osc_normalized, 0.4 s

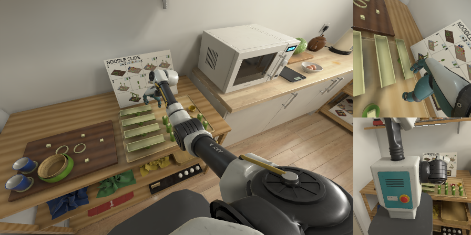R 668 -212 888, 0 0 -100, 76 65 0, 68, tips 15 5 124, 23 89 126, 6 88 125, -10 41 66, -21 39 60. Base. Head -29 47. Camera 80 -42 1450, 57 -32 -75, -48 -88 2

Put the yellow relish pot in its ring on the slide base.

[-0.003, 0.000, 0.002, 0.000, 0.000, 0.000, -0.42, 0.000, 0.000, 0.000, 0.000, 0.000, 0.000, 0.000, 0.000, 0.000, 0.000, 0.000, 0.000, 0.000, 0.000, 0.000, -0.018, -0.220, -0.314, 0.000, 0.000]
